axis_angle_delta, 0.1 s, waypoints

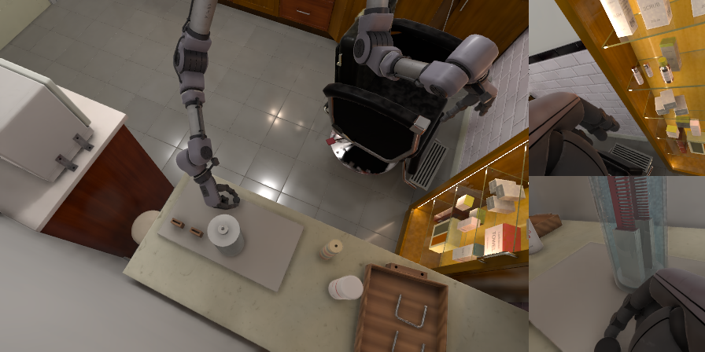R 473 -388 42, 20 67 -71, 92 -39 -11, 10, tips 14 27 124, 22 60 125, 5 43 71, -11 40 63, -27 38 56. L 557 285 379, 11 -5 -99, -5 -100 5, 96, tips 15 12 123, 26 -105 124, 5 -106 125, -16 -106 122, -40 -102 103. Base. Camera 829 -397 1054, -37 13 -92, 33 94 0

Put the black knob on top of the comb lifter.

right position: 0.0 0.0 1.5; rotation: 0.16 -0.98 -0.10 0.5; gripper: 0.0; thumb: 0.3 1.5 -0.4; index: -0.1 -1.6 -0.6; middle: 0.0 0.0 -0.4; ring: 0.0 0.0 -0.4; little: 0.0 0.0 -0.2
base: 0.0 0.0 0.0
